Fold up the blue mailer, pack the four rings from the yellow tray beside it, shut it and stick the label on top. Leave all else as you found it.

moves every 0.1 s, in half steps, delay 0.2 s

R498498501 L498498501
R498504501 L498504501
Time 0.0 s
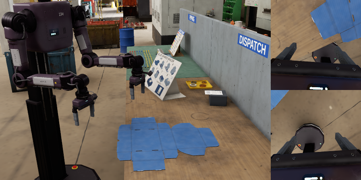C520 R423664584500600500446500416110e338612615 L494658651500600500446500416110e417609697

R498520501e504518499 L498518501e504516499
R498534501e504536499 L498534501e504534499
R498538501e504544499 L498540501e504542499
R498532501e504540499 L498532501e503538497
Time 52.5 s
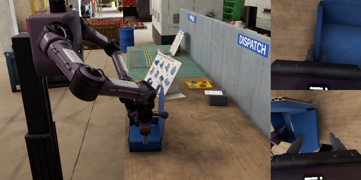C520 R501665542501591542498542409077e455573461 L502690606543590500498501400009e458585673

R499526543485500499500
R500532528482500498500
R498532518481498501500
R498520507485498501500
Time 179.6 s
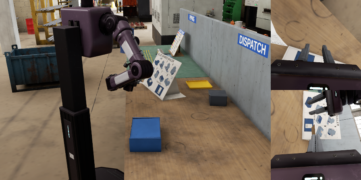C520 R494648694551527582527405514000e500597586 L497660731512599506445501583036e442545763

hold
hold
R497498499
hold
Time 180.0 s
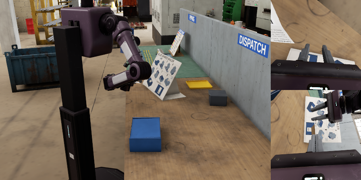C520 R490649695549527583527405515000e498599586 L498661731512599506453500588036e443545762

B497495494
B491486482
B484476469
L501496487502502499500 B478467458
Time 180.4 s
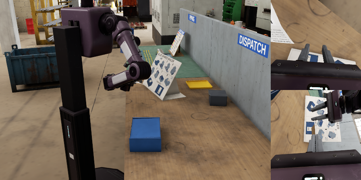C520 R491648693550527582527405515000e498599585 L499661729512599506454501589036e444545761

B473460449
B468454441
B465450436
B464449433
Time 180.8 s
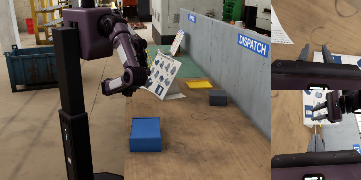C520 R498648663561527574529405511000e491599559 L511661698513599504467500594036e459545741

B463448432
B464450434
B467453438
B470457444
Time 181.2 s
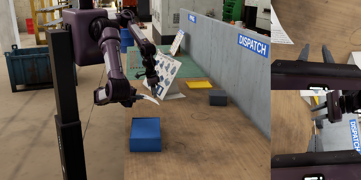C520 R501648618575527560531405504000e473599519 L521661649514599502487500599036e479545703

B475464453
B481472463
B488481475
R501500508500500500500 B494490488
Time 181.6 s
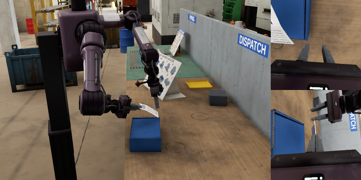C520 R496648580585527546531405499000e447599484 L521660608514599500505500600036e490545664

hold
hold
L498498501
R494498496
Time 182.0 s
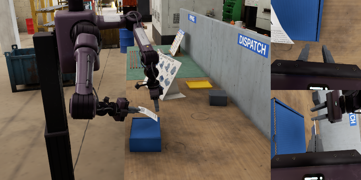C520 R496649577585527544531405498000e444599480 L521661604514599499507500600036e491545659

hold
hold
hold
hold
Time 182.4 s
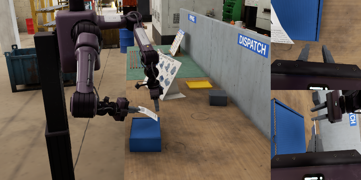C520 R495648576586527544531405498000e444599480 L521660603514599499507500600036e491545659

R499502503
R497516499
R497532497 L497498497
R497542497500498500500 L495500481
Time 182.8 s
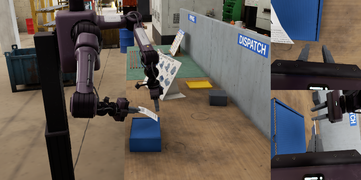C520 R496649576586527544531405498000e444599480 L521660604514599499507500600036e491545659

R496548500 L493502464
R492546501 L493504447
R488540502 L492506433
R484536502 L491508424e504538441
